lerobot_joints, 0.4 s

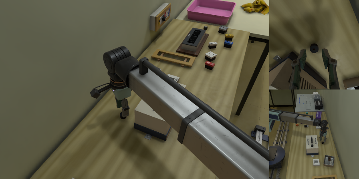R joints 25 92 187 187 0 -92 100, 802 -357 47, 0 0 -100, 82 -58 0, 42. Torso joints 552. Camera 488 101 639, 37 -65 -67, -88 -47 -3
{"j1.pos": 25.3, "j2.pos": 92.2, "j3.pos": 186.7, "j4.pos": 186.7, "j5.pos": -0.2, "j6.pos": -92.2, "j7.pos": 99.9, "grip.pos": 44, "t1.pos": 552.0}

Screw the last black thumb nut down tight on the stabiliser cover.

{"j1.pos": 25.3, "j2.pos": 90.4, "j3.pos": 186.3, "j4.pos": 186.3, "j5.pos": -0.2, "j6.pos": -90.3, "j7.pos": 90.9, "grip.pos": 44, "t1.pos": 552.0}
